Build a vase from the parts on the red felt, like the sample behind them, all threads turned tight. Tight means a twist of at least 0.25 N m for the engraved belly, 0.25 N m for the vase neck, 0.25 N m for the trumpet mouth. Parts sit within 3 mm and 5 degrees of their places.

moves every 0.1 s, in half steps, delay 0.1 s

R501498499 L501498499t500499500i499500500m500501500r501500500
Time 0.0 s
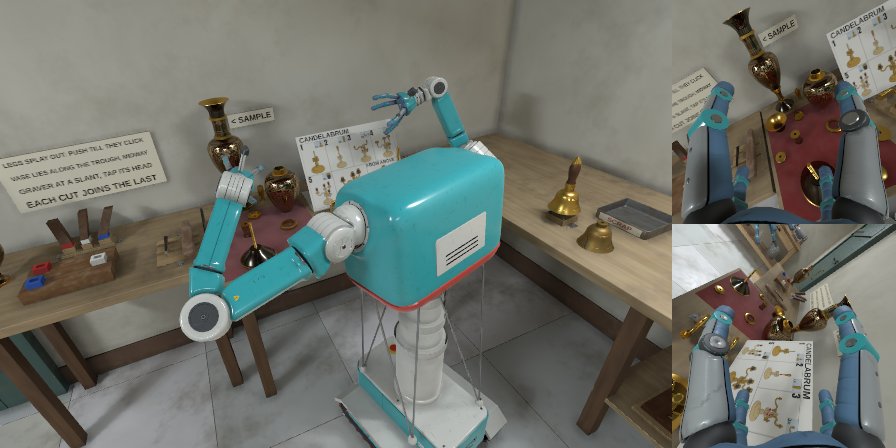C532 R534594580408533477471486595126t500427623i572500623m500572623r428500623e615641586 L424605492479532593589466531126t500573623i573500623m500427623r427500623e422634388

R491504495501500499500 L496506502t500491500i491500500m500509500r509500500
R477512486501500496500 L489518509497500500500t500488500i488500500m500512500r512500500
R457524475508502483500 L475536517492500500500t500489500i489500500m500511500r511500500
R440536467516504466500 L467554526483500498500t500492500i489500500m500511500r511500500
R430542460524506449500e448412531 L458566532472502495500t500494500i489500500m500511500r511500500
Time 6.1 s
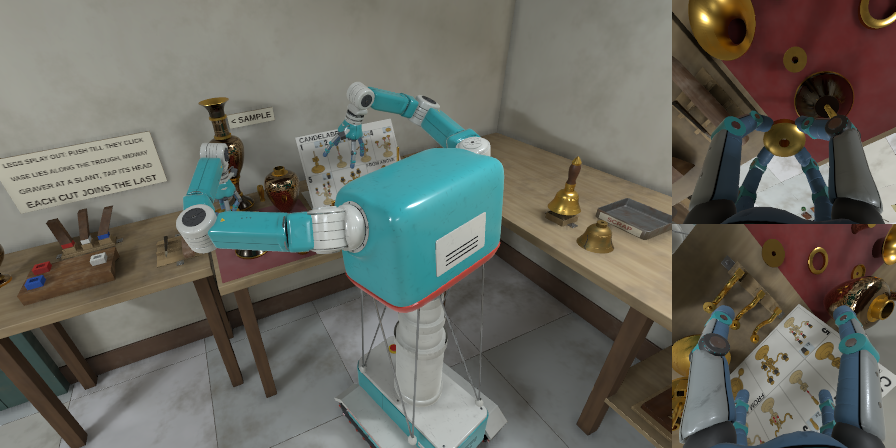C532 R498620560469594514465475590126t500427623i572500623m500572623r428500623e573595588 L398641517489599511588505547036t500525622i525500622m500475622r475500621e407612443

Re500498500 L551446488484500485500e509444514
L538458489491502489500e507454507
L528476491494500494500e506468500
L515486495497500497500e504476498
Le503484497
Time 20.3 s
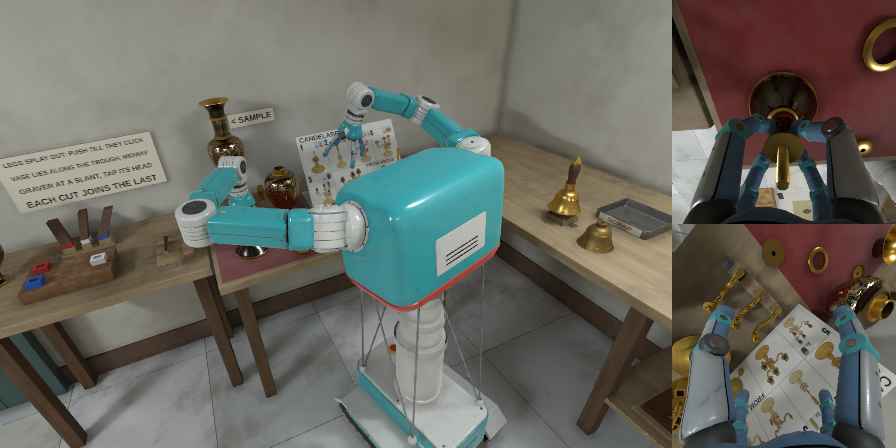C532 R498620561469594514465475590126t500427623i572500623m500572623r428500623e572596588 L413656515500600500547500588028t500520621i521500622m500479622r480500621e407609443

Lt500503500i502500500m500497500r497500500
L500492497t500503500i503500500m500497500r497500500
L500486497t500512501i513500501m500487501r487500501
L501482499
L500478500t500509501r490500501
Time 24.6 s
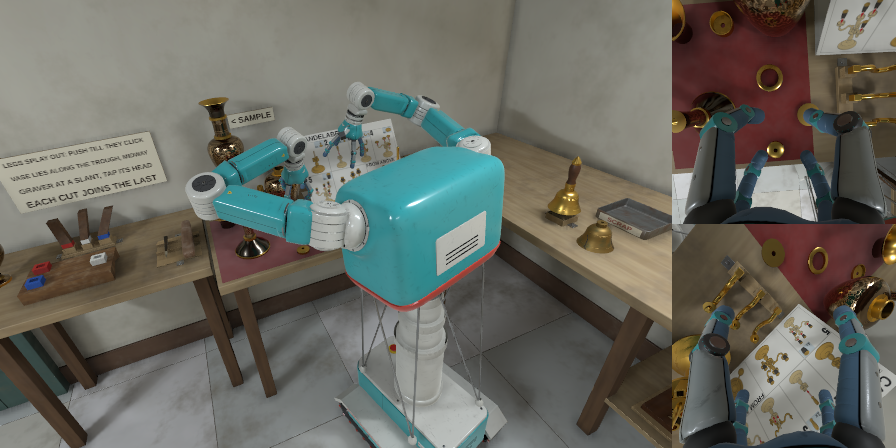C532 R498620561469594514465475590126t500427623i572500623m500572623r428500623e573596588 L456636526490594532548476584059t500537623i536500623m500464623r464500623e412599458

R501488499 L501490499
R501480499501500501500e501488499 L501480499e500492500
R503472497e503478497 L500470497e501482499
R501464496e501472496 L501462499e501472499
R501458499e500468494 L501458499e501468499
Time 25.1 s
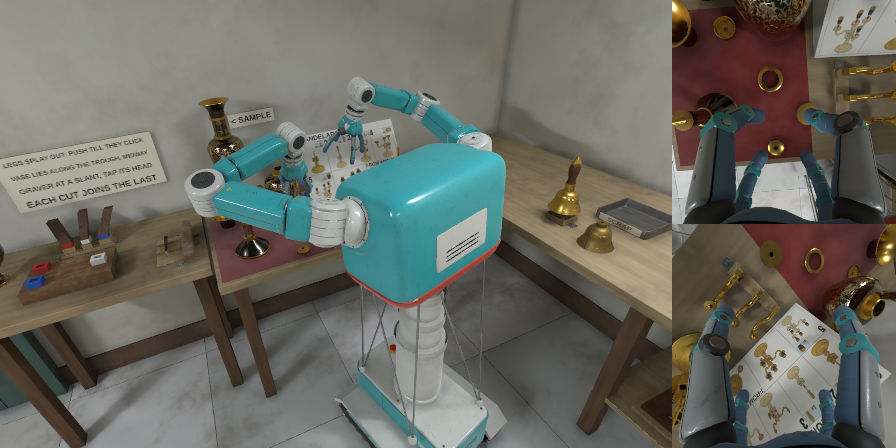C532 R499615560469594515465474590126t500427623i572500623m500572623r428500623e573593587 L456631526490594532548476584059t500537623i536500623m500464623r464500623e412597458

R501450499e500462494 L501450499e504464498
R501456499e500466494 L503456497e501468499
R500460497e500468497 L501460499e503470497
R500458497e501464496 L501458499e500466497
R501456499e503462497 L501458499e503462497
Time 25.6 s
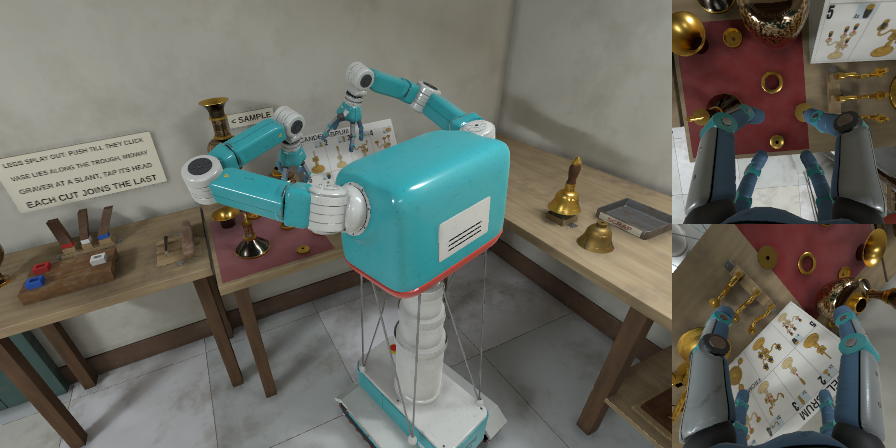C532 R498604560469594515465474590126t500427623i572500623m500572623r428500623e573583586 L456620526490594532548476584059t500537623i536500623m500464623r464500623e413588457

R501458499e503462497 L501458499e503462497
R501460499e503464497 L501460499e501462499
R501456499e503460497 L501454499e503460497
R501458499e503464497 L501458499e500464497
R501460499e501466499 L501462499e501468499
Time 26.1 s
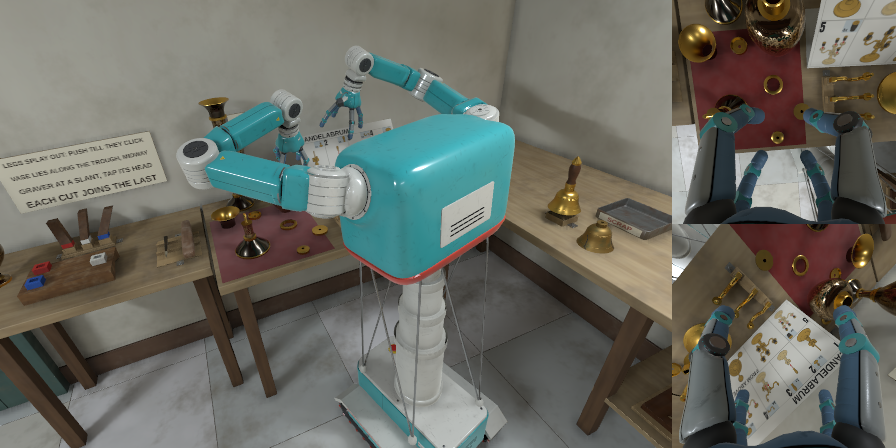C532 R498593560469594515465474590126t500427623i572500623m500572623r428500623e573572585 L456609526490594532548476584059t500537623i536500623m500464623r464500623e414577457

R501458499e501462499 L500458500e500462497
R501454499e501458499 L501452499e503458497
R501452499e500460497 L501452499e501460499
R501454499e500462497 L501456499e501462499
R501462499e501466499 L500462497e500466497
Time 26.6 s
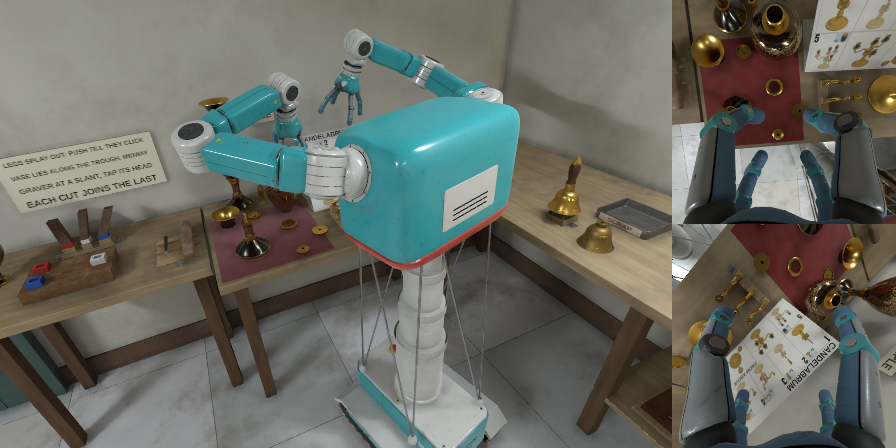C532 R499581560469594515465474590126t500427623i572500623m500572623r428500623e573562584 L456597526490594532548476584059t500537623i536500623m500464623r464500623e415566456

R501460499e501464499 L501460499e500464497
R500462497e500464500 L501462499e501466499
R500456497e499462499 L501456499e501462499
R501460499e500464500 L501460499e501464499
R501456499e500462500 L501456499e501460499
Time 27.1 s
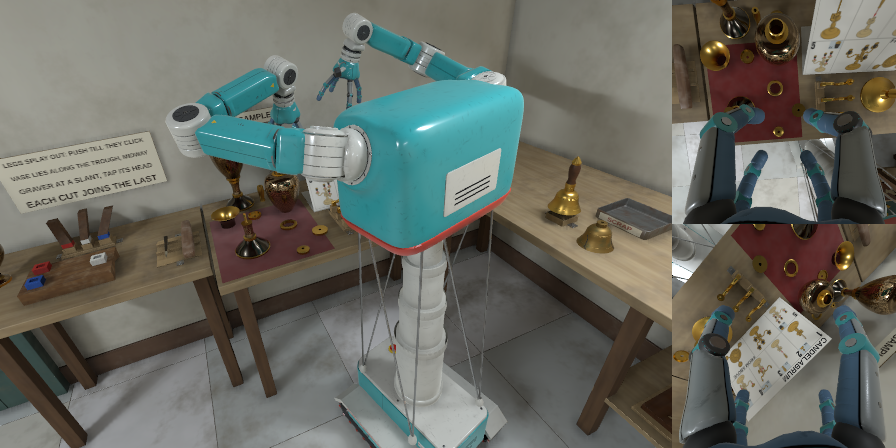C532 R498571560469594515465474590126t500427623i572500623m500572623r428500623e573552584 L456587526490594532548476584059t500537623i536500623m500464623r464500623e415556456

R501456499e500460500 L501456499e500460497
R501452499e500458500 L500452497e501458499
R501452499e499458499 L500450497e500458500
R501450499e499458499 L501450499e500458500
R501454499e499460499 L503454500e500460500
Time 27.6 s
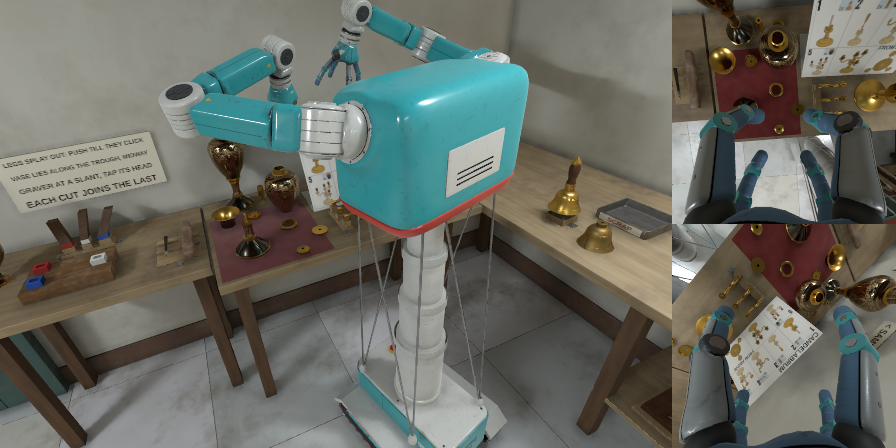C532 R498559561469594515465474590126t500427623i572500623m500572623r428500623e573541583 L456575526490594532548476584059t500537623i536500623m500464623r464500623e415545456

R501458499e499464499 L501458499e500464500
R501462499e499468499 L501462499e500466500
R501464499e497470500 L501464499e500470500
R501468499e499472501 L501468499e500470500
R501474499e499476501 L501474499e499474499
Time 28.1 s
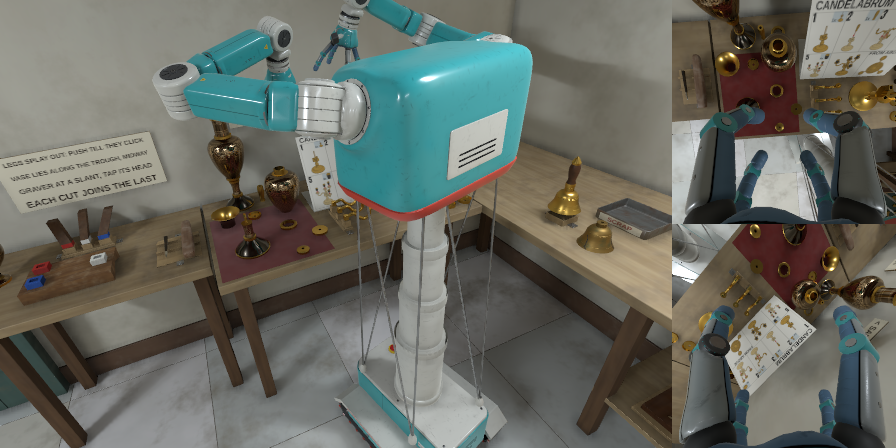C532 R498549561469594515465474590126t500427623i572500623m500572623r428500623e573531583 L456565526490594532548476584059t500537623i536500623m500464623r464500623e415535456

R501482499 L501484499
L501490499
hold
hold
hold
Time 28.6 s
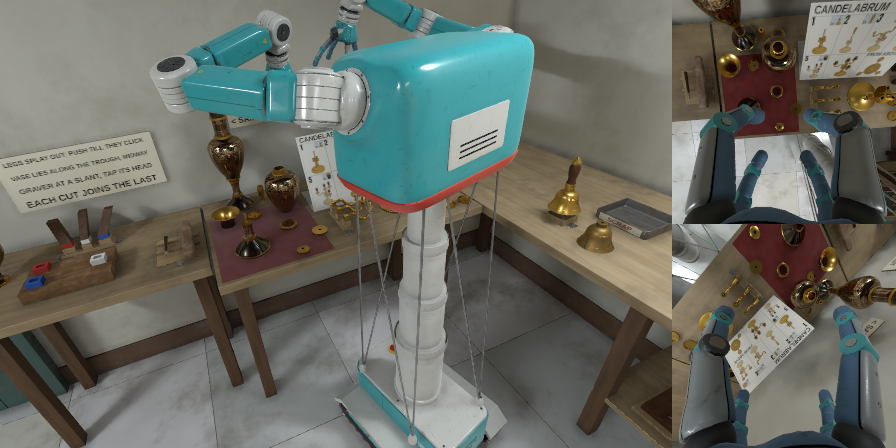C532 R498547561469594515465474590126t500427623i572500623m500572623r428500623e572528583 L456563526490594532548476584059t500537623i536500623m500464623r464500623e415532456

L501514496
L501534496
L500558497
L498576496
L500592494
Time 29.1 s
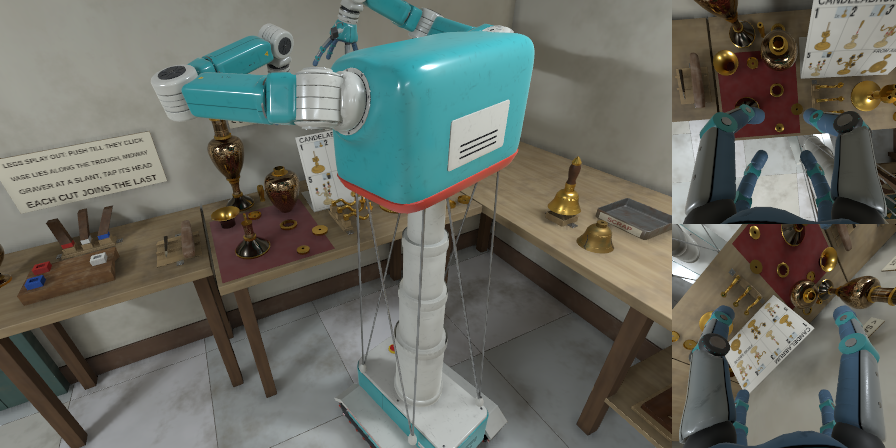C532 R498546561469594515465474590126t500427623i572500623m500572623r428500623e572528583 L456572526490594532548476584059t500537623i536500623m500464623r464500623e415536455

L501600493
L498600493
L498600493501498501500
L500600494
L500600494
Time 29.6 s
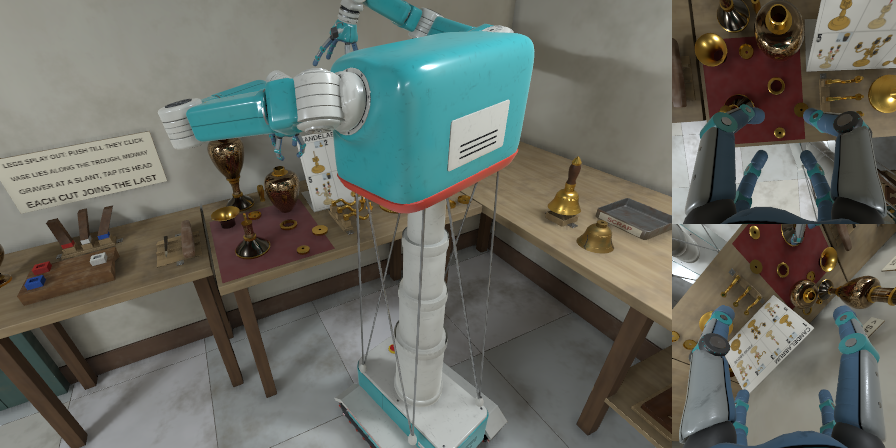C532 R498546561469594515465474590126t500427623i572500623m500572623r428500623e572528583 L455600525489594532548476585059t500537623i536500623m500464623r464500623e414551452

L498600493
L498598493499500501500
L500600494497500500500
L498600496494500497500
L498598496484500493500
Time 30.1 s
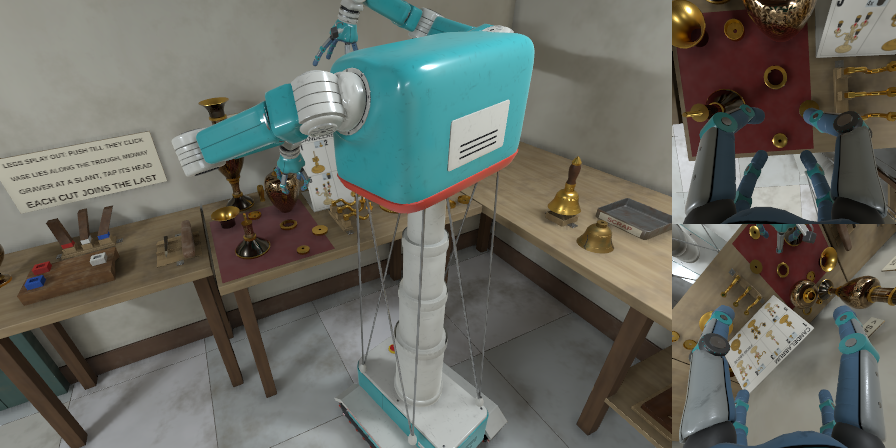C532 R498546561469594515465474590126t500427623i572500623m500572623r428500623e572528583 L455628524489595531547478585059t500537623i536500623m500464623r464500623e418567449

L497600497474500492500
L499596499470500491500
L500592497469500489500
L498584496476500491500
L498570496484500493500
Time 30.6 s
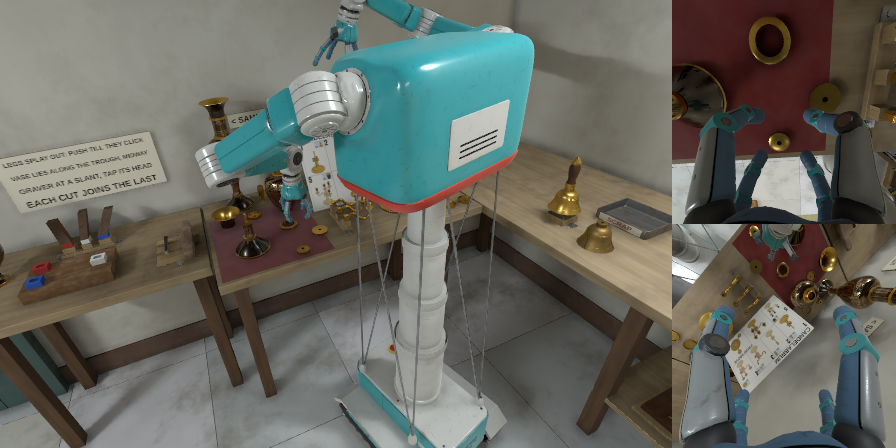C532 R498546561469594515465474590126t500427623i572500623m500572623r428500623e572528583 L454655523498600507546495589059t500537623i536500623m500464623r464500623e425578456

L498552496490500496500
L500532497
L500514500
L501504499
hold
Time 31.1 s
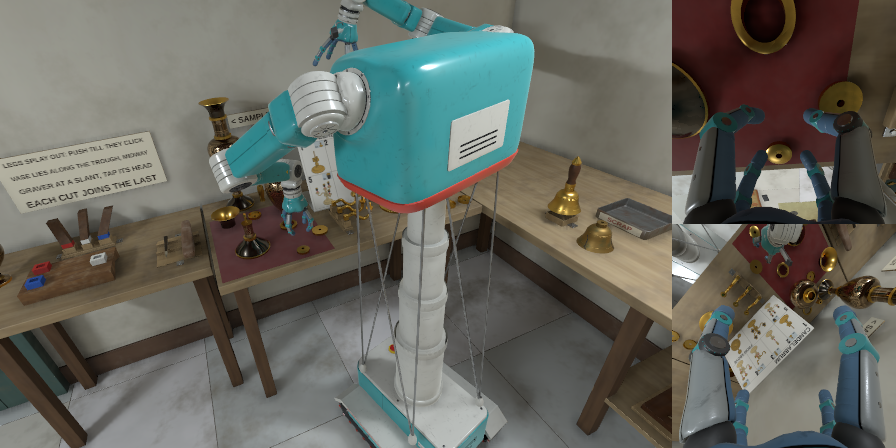C532 R498546561469594515465474590126t500427623i572500623m500572623r428500623e572528583 L453666522500600500546499589059t500537623i536500623m500464623r464500623e431584459

hold
hold
L503496489
L505496474
L508498457
L512498447
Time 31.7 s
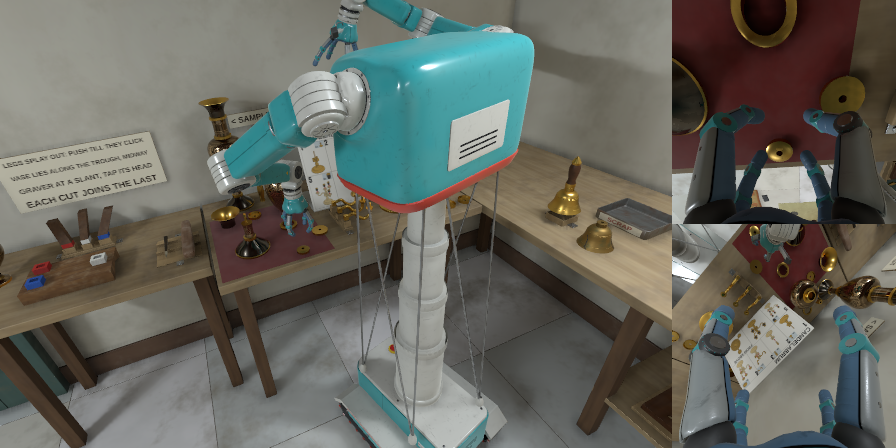C532 R498546561469594515465474590126t500427623i572500623m500572623r428500623e572528583 L454666520500600501546499589059t500537623i536500623m500464623r464500623e430584457

L512498445499502501500
L512496450
L508496463
L507498476
L504498487
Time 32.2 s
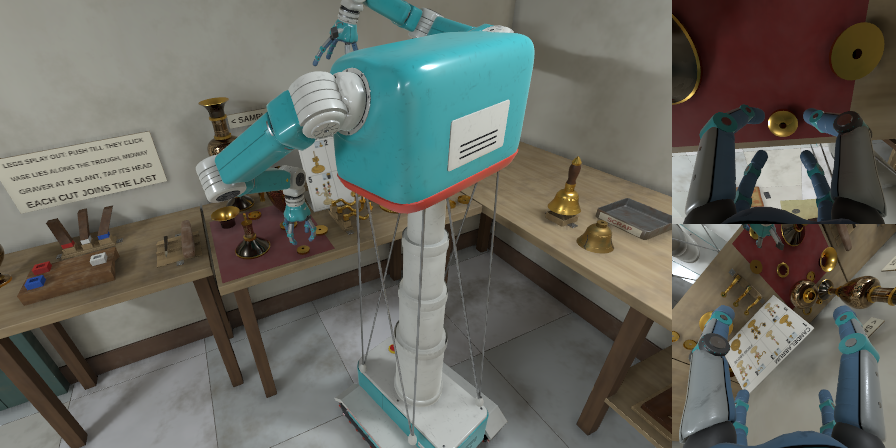C532 R498546561469594515465474590126t500427623i572500623m500572623r428500623e572528583 L456666507499600500547500588059t500537623i536500623m500464623r464500623e426584448

hold
L500498497
hold
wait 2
L501506499
L501516499
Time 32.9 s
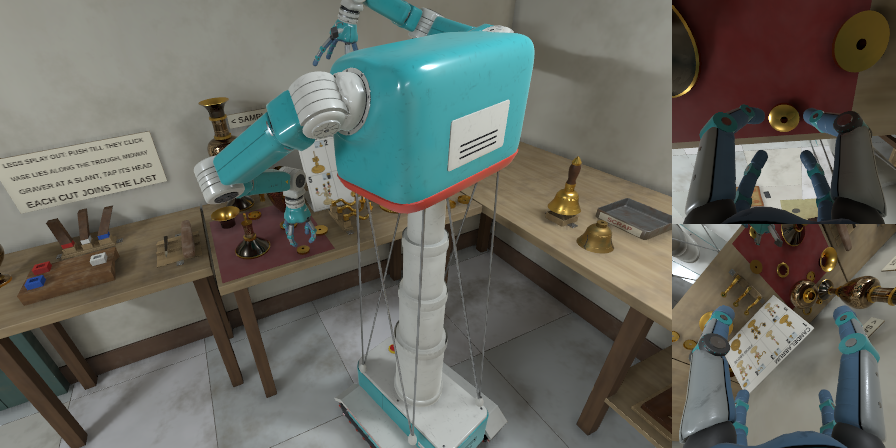C532 R498546561469594515465474590126t500427623i572500623m500572623r428500623e572528583 L457666505499600500547500588059t500537623i536500623m500464623r464500623e425584447

L501526499
L500534500
L500536500
L500534497
L501524499
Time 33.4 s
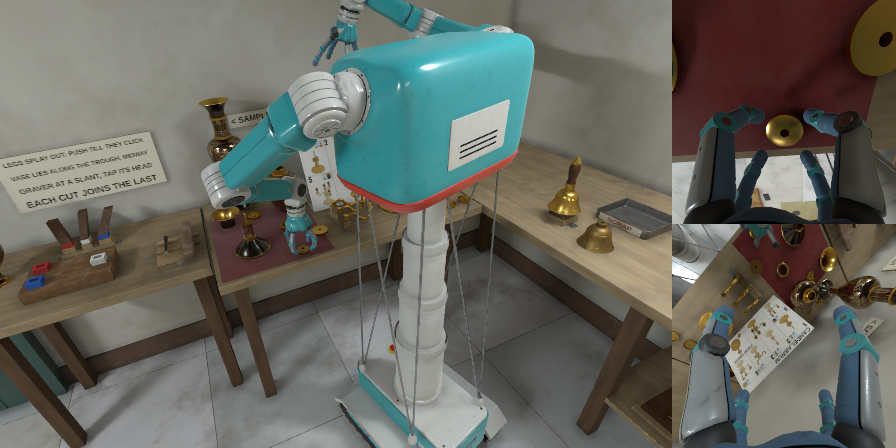C532 R498546561469594515465474590126t500427623i572500623m500572623r428500623e572528583 L456675506500600500547500588059t500537623i536500623m500464623r464500623e428587448

L501514499
L501506499
hold
hold
Lt500492500i492500500m500508500r508500500
Lt500489500i488500500m500512500r512500500
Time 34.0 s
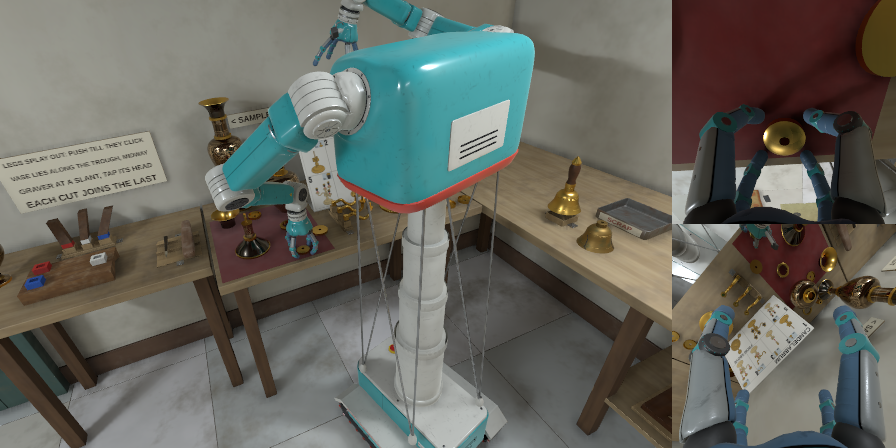C532 R498546561469594515465474590126t500427623i572500623m500572623r428500623e572528583 L456678505499600500547500588059t500536623i536500623m500464623r464500623e430589448

Lt500489500
Lt500496499i494500499m500506499r506500499
Lt500486494i479500491m500521491r521500491
Lt500475486i465500479m500535479r535500479
Lt500469481i459500470m500542470r541500470
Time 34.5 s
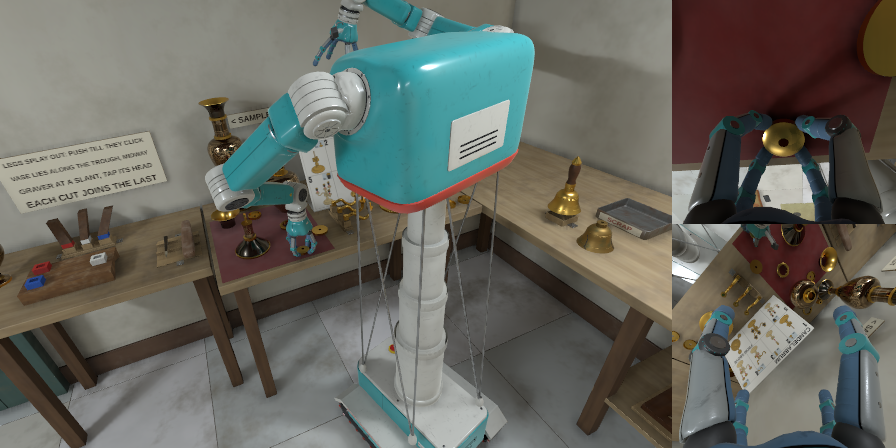C532 R498546561469594515465474590126t500427623i572500623m500572623r428500623e572528583 L456678505499600500547500588038t500525622i526500622m500474622r474500622e430589448

Li459500470m500541470r541500470
L500490500t500470481i459500470m500541470r541500470
L496474502
L483454503503500500500
L469436506507500501500
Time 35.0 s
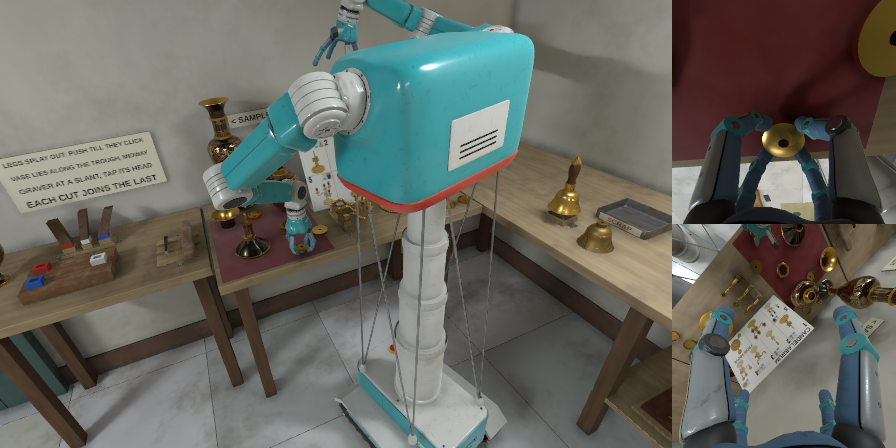C532 R498546561469594515465474590126t500427623i572500623m500572623r428500623e572528583 L456675506500600500547500588036t500524621i525500622m500474622r475500622e429588448

L458430507514500508500
L452432507521500512500
L452436507527500515500e469458460
L452438507529500516500
L446436507523500516500
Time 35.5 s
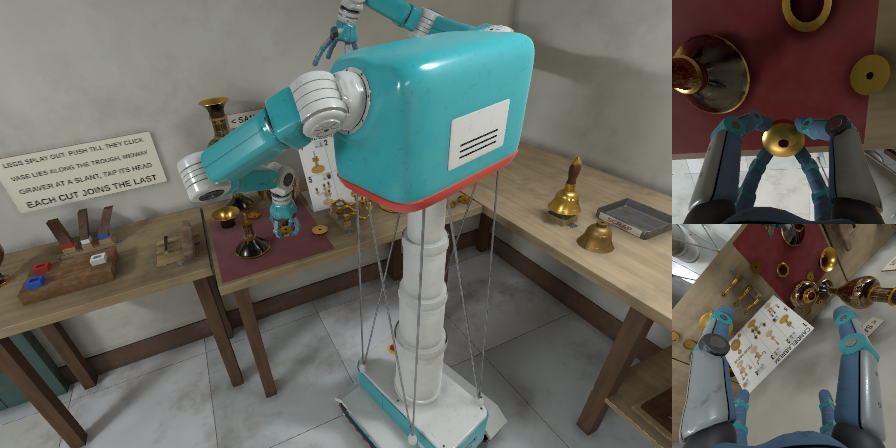C532 R498546561469594515465474590126t500427623i572500623m500572623r428500623e572527583 L444658508490598518547489587036t500524621i525500622m500474622r475500622e420578440

L439432508513498512500
L434430514500498506500
L435434515486500495500
L438438515476500488500
L444442512471500484500
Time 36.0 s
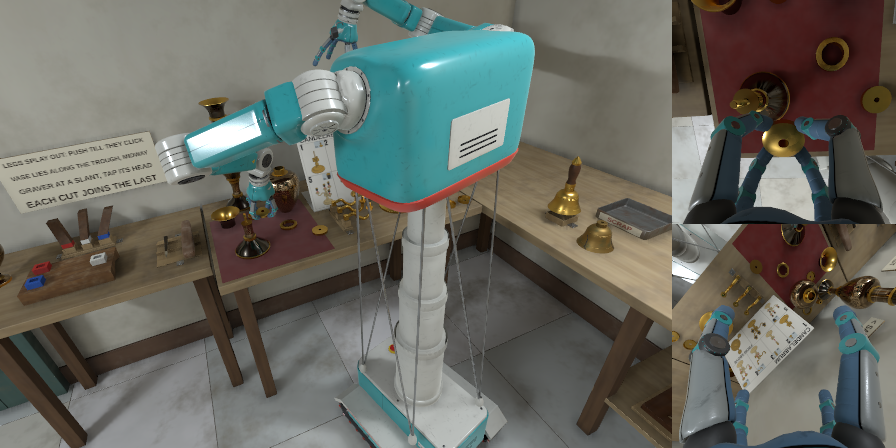C532 R498546561469594515465474590126t500427623i572500623m500572623r428500623e573527583 L427640511486597520547489587036t500524621i525500622m500474622r475500622e414565435

L448446511476500482500
L451452511480500483500
L458462507486498489500
L470478505491500495500
L482492502
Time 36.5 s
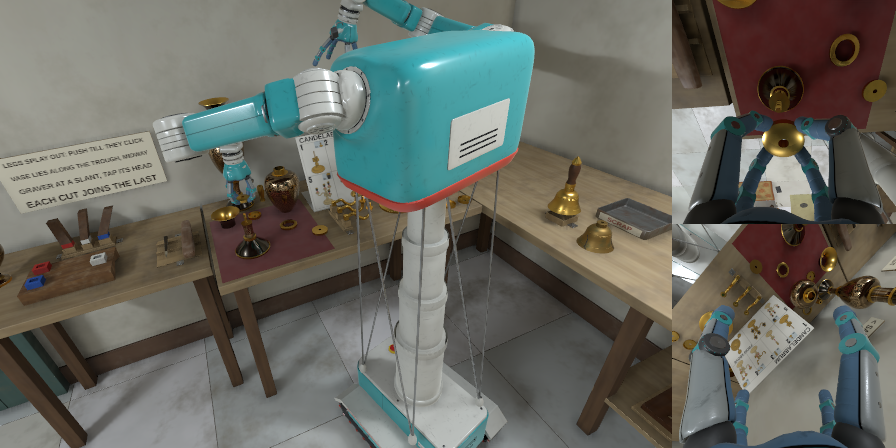C532 R498546561469594515465474590126t500427623i572500623m500572623r428500623e573527583 L414629514500600501546500589036t500524621i525500622m500474622r475500622e413556443

hold
L499498499
hold
hold
L501512501
L499528504
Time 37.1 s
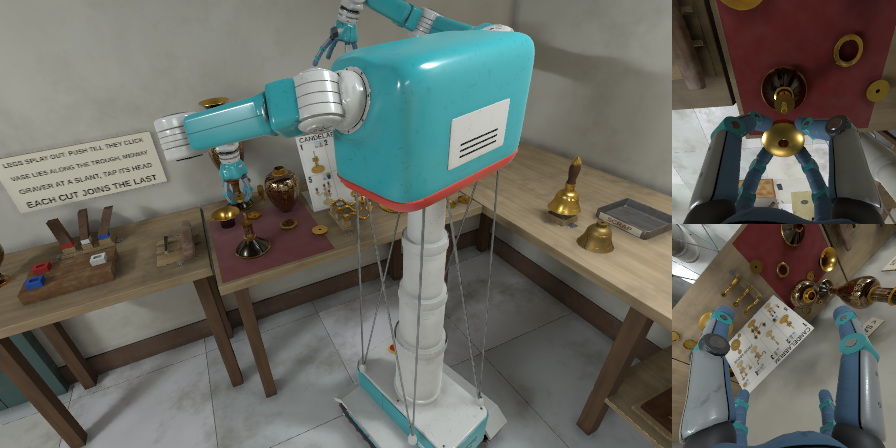C532 R498546561469594515465474590126t500427623i572500623m500572623r428500623e573527583 L412629514500600500547500589036t500524621i525500622m500474622r475500622e413556444

L499538504
L499538501
L500530500
L501520499
L501510499
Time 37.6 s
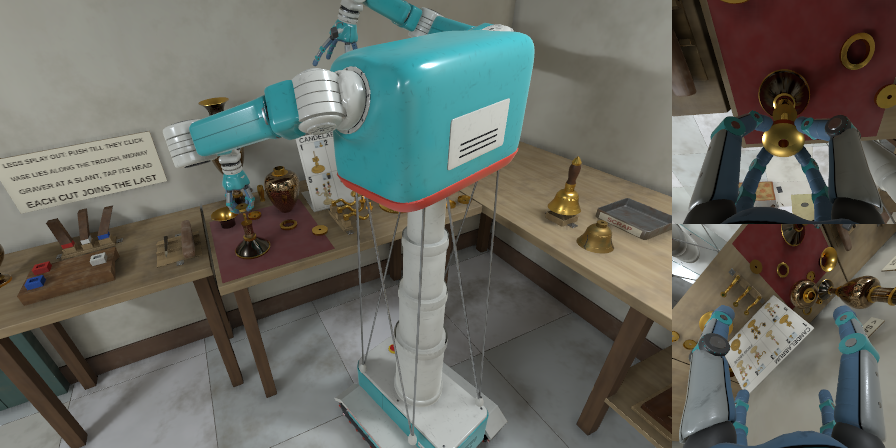C532 R498546561469594515465474590126t500427623i572500623m500572623r428500623e573527583 L412638516500600500546500589036t500524621i525500622m500474622r475500622e415561447

hold
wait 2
L501498499
L501504499
L503508497
L503508497
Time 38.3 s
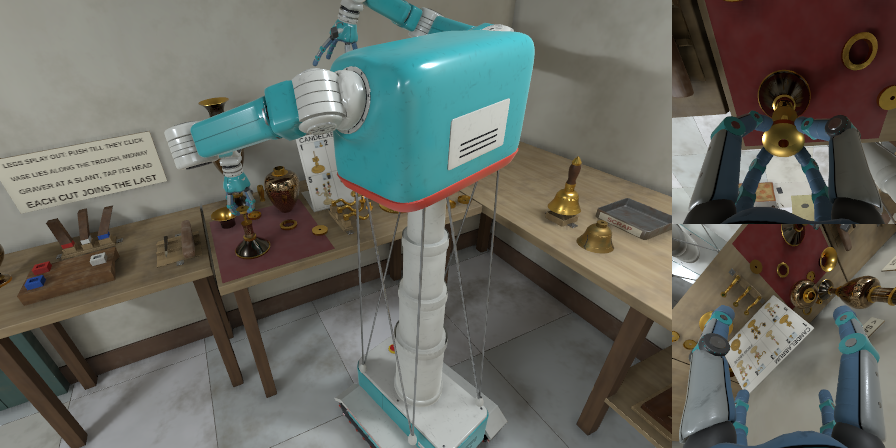C532 R498546561469594515465474590126t500427623i572500623m500572623r428500623e573527583 L412640516500600500546500589036t500524621i525500622m500474622r475500622e416562447

L503508500
L503508500
L501508499
L501506499
L501506499
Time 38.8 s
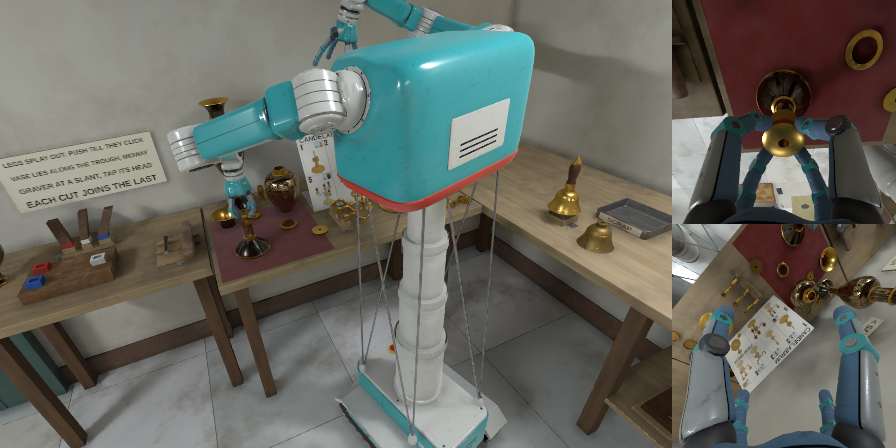C532 R498546561469594515465474590126t500427623i572500623m500572623r428500623e573527583 L412643516500600500547500589036t500524621i525500622m500474622r475500622e416564448

L501508499
L501508499
L501508499
L501508499
L501510499
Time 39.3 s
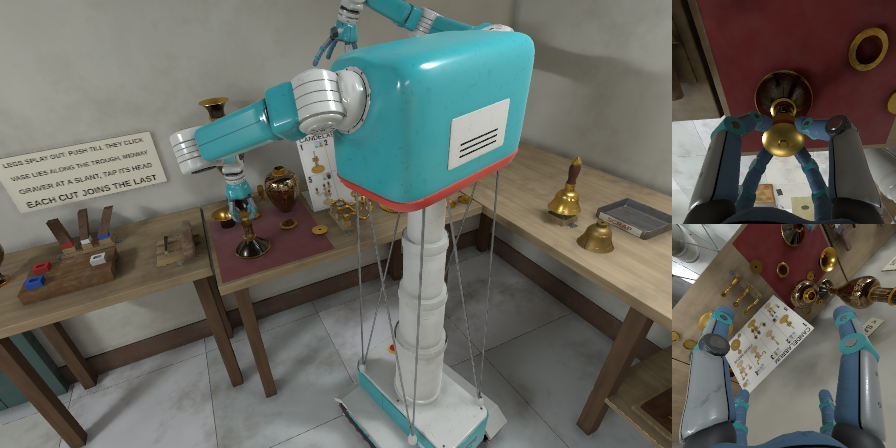C532 R498546561469594515465474590126t500427623i572500623m500572623r428500623e573527583 L412646516500600500546500589036t500524621i525500622m500474622r475500622e417566448

L501508499
L501508499
L500508497
L500508497
L501508499
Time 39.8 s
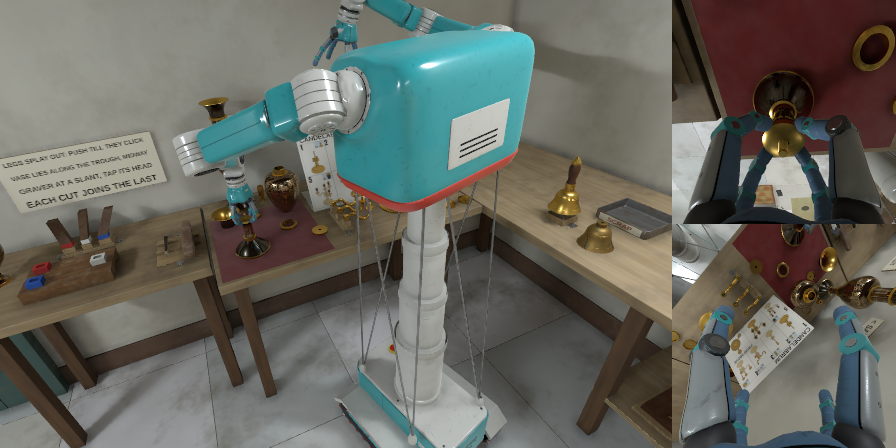C532 R498546561469594515465474590126t500427623i572500623m500572623r428500623e573527583 L412649516500600500546500589036t500524621i525500622m500474622r475500622e418567449

L501506499
hold
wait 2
L501500499t500481491i472500485m500528485r528500485
L501496499t500497499i494500499m500506499r506500499
Lt500501500i501500500m500499500r499500500
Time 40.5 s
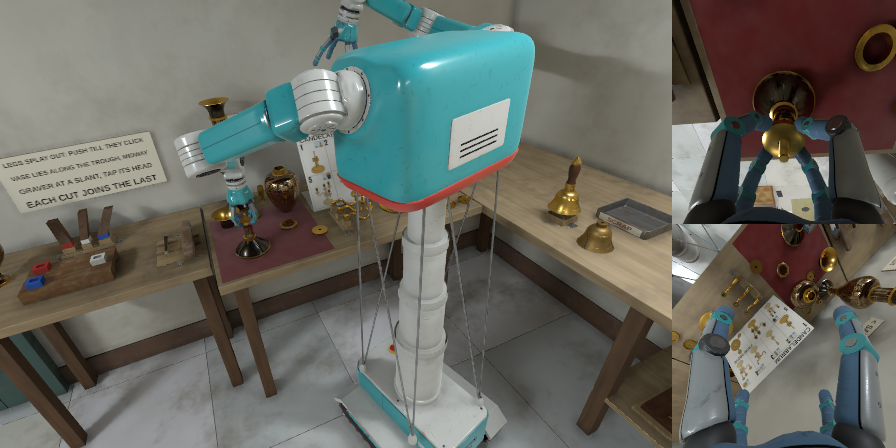C532 R498546561469594515465474590126t500427623i572500623m500572623r428500623e573527583 L412651515500600500546500589037t500524621i525500622m500474622r475500622e418568449

L501496499t500502500i502500500m500498500r498500500
L501492499t500503500i503500500m500497500r497500500
L501488499t500505500i505500500m500496500r495500500
L500484500t500506500i506500500m500495500r494500500
L500478500t500505501m500496501
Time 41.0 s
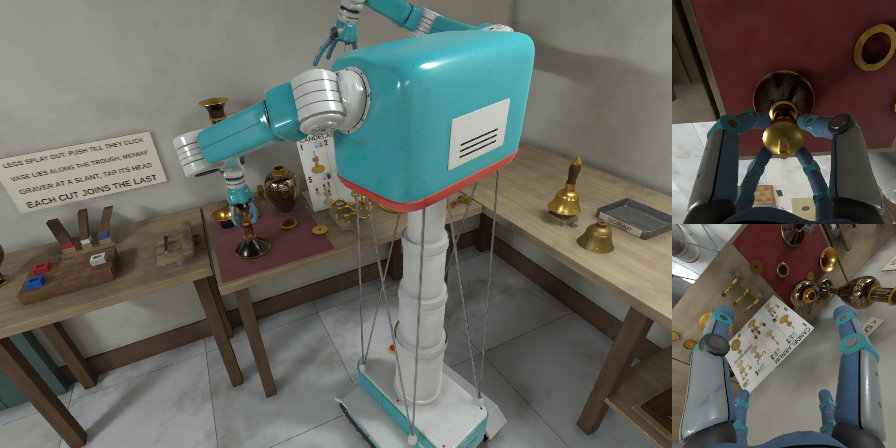C532 R498546561469594515465474590126t500427623i572500623m500572623r428500623e573527583 L412650515500600500547500589045t500529622i529500622m500470622r471500622e418567449

L501468499i503500501m500497501r497500501
L503460497
L511444491504498504500m500499500
L521428484510498507500
L538430470516500512500
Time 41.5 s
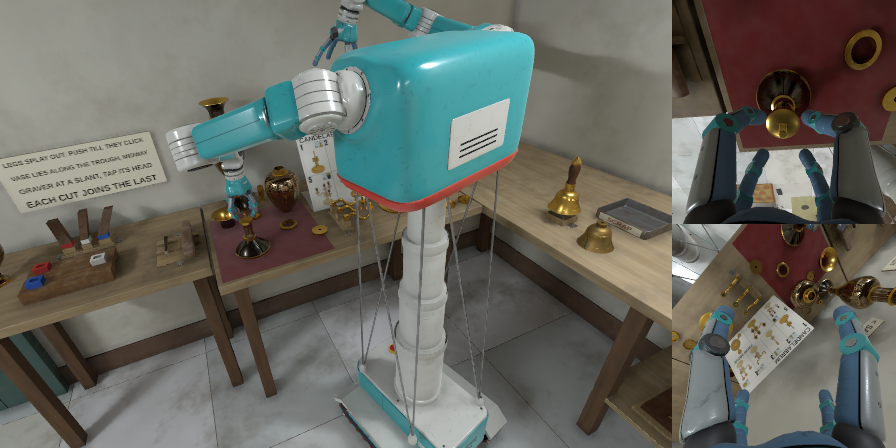C532 R498546561469594515465474590126t500427623i572500623m500572623r428500623e573527583 L413640515499600501546500589054t500534623i534500623m500466623r466500623e415562446

L554442458519500515500t500501500
L567460451520500514500
L568476449521500512500
L561490453519500512500
L550496462517500511500
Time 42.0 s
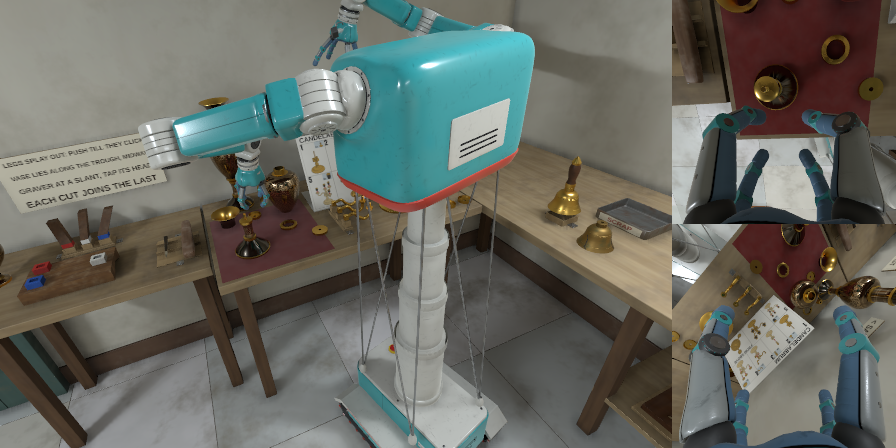C532 R498546561469594515465474590126t500427623i572500623m500572623r428500623e573527583 L426628504486597518546490588056t500535623i534500623m500466623r466500623e411555429

L536504474513500507500
L521510484507500504500
L510508493
L506504497
hold
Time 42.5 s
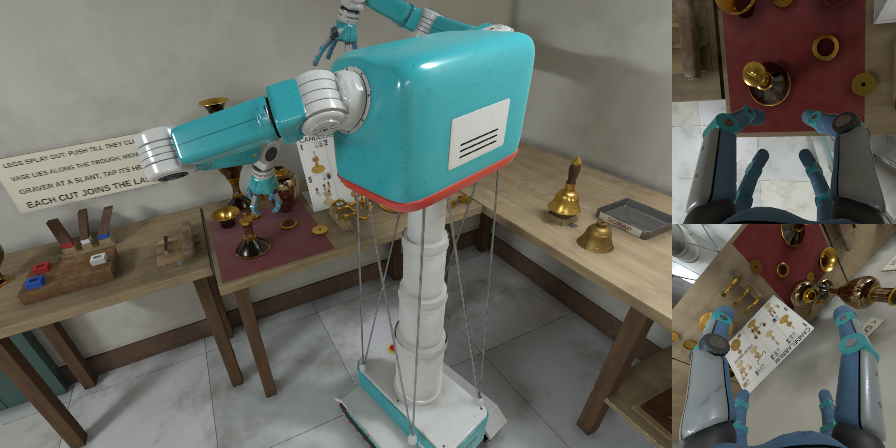C532 R498546561469594515465474590126t500427623i572500623m500572623r428500623e573527583 L434629498479594528547484587056t500535623i534500623m500466623r466500623e412558423

hold
hold
B500500502
B500500508
B500500518
B500500529
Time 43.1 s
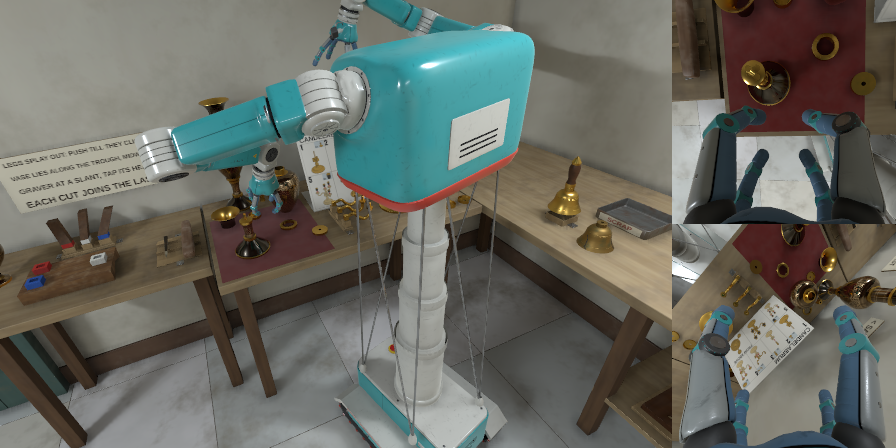C532 R498546561469594515464474590126t500427623i572500623m500572623r428500623e572527584 L434630498480594528547485587056t500535623i534500623m500466623r466500623e412558422

R501496493 L500498494 B500501537
B500503544
L499498499500498500500 B501504552
R499500501499500499500 B501505559
R497498500 B501507565
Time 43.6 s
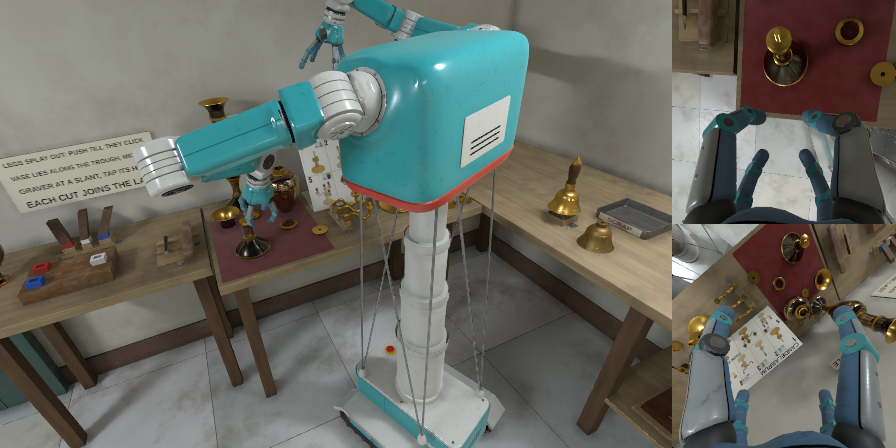C532 R486546553467594510452474584126t500427623i572500623m500572623r428500623e555527587 L431630482476594524533485593056t500535623i534500623m500466623r466500623e420558404

B500509568
B500511571
L501498499 B501514578
L500498497 B503516582
R497500497 B503518579
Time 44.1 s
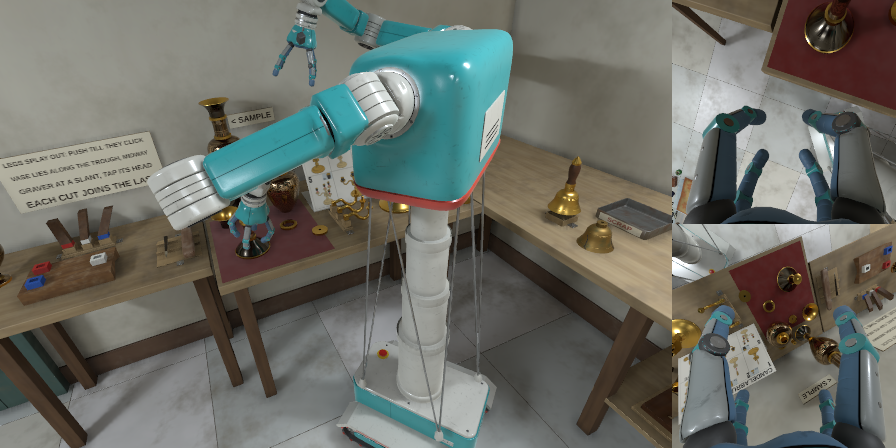C532 R466546535466594501431475568126t500427623i572500623m500572623r428500623e524527586 L432630452470594517507485599056t500535623i534500623m500466623r466500623e441558374

B503520573
B502523572
B502526570
B502528566
B502530564
